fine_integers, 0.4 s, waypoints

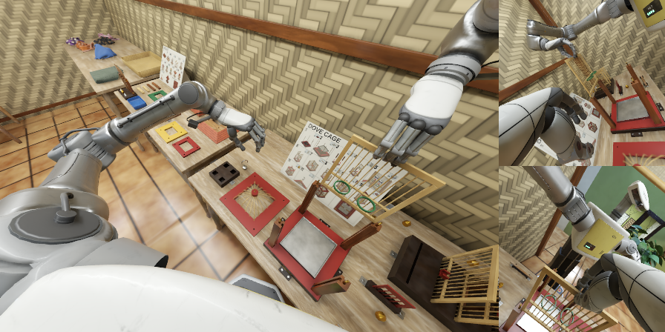R 461 -196 475, -10 6 -99, -90 42 11, 0, tips 18 46 134, 25 63 137, 8 62 136, -11 79 131. L 533 154 328, 1 -35 -94, -2 94 -35, 44, tips 14 -20 134, 25 -81 136, 6 -81 135, -11 -82 131. Base. Camera 129 24 734, 61 20 -77, 31 -95 0
46067,-19568,47482,16581,-25999,-1566,18,1777,4583,13398,2520,6285,13709,753,6157,13594,-1102,7940,13090,53324,15351,32817,-379,30877,-5501,4414,1364,-2049,13394,2495,-8050,13555,644,-8115,13539,-1109,-8170,13116,0,0,0

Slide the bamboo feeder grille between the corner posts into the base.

46028,-19557,47439,16585,-26007,-1566,0,2248,6705,12502,2354,5275,13382,621,4932,12972,-1100,7944,13086,53317,15348,32817,-379,30879,-5489,4465,1385,-2101,13402,2497,-8036,13545,641,-8124,13551,-1114,-8237,13112,7,-6,0
